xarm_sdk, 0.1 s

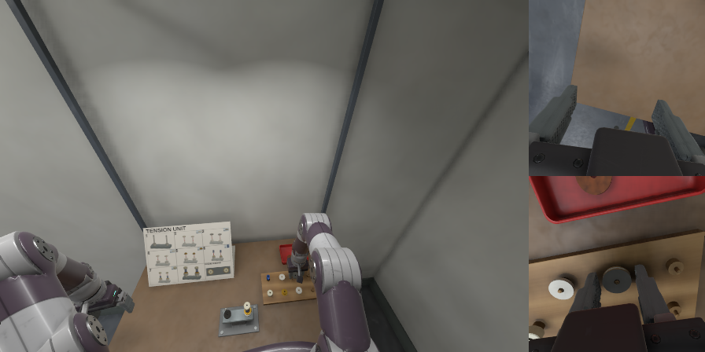R 445 -280 35, -1 0 -100, -13 -99 0, 44. L 380 428 238, 0 0 -100, 0 -100 0, 94. Base. Camera 30 -19 959, 81 -19 -56, -23 -97 0
right.set_servo_cartesian([445.2, -279.6, 35.5, -179.9, 0.4, -7.4])
right.set_gripper_position(398)
left.set_servo_cartesian([380.1, 428.5, 237.5, 179.9, 0.1, 0.0])
left.set_gripper_position(850)
base.move(0.0, 0.0, 0.0)

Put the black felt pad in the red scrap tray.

right.set_servo_cartesian([445.2, -279.0, 44.7, -179.9, 0.3, -7.4])
left.set_servo_cartesian([380.1, 428.6, 237.5, 179.9, 0.1, 0.0])
base.move(-0.1, 0.0, 0.0)
